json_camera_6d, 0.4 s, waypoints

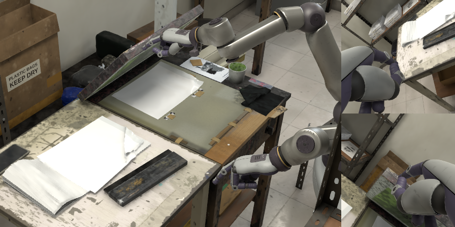R -25 -185 1911, -35 60 72, -78 -61 13, 0, tips 36 86 104, 29 124 133, 5 28 84, -11 25 77. L 185 210 1507, -20 84 51, 94 31 -13, 0, tips 36 -86 104, 29 -124 133, 5 -28 83, -11 -25 77. Camera 1321, 4 -80 -60
{"right": {"position": [-0.025, -0.185, 1.911], "rotation": [-0.513, 0.517, -0.685, -0.784, -0.607, 0.130], "gripper": 0.000, "thumb": [0.036, 0.086, 0.104], "index": [0.029, 0.124, 0.133], "middle": [0.005, 0.028, 0.084], "ring": [-0.011, 0.025, 0.077]}, "left": {"position": [0.185, 0.210, 1.507], "rotation": [0.268, -0.456, 0.848, 0.943, 0.306, -0.133], "gripper": 0.000, "thumb": [0.036, -0.086, 0.104], "index": [0.029, -0.124, 0.133], "middle": [0.005, -0.028, 0.083], "ring": [-0.011, -0.025, 0.077]}}

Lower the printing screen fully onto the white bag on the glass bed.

{"right": {"position": [0.037, -0.303, 1.997], "rotation": [-0.573, 0.478, -0.666, -0.737, -0.657, 0.162], "gripper": 0.000, "thumb": [0.035, 0.086, 0.104], "index": [0.029, 0.123, 0.133], "middle": [0.005, 0.028, 0.084], "ring": [-0.011, 0.025, 0.077]}, "left": {"position": [0.185, 0.209, 1.507], "rotation": [0.267, -0.455, 0.849, 0.943, 0.306, -0.133], "gripper": 0.000, "thumb": [0.037, -0.086, 0.104], "index": [0.029, -0.123, 0.133], "middle": [0.005, -0.027, 0.083], "ring": [-0.011, -0.025, 0.077]}}
